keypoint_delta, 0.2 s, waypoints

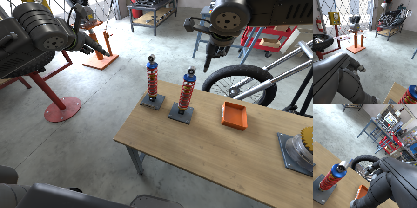R 173 223 379, 1 100 2, 43 -2 90, 41, tips 13 2 105, 12 75 105, 5 36 62, -8 34 55, -18 32 50. L -199 214 455, 54 73 42, 61 0 -79, 43, tips 13 0 104, 13 -75 107, 5 -36 62, -8 -34 55, -18 -33 50. Base. Camera 615, 0 75 66, 100 0 0

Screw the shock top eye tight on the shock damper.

R510501460501500491500501502t500500500i500500500m500500500r500500500l501500499 L501500500495501506499501498t500500500i500496499m500500499r500500499l501500499 B499500500
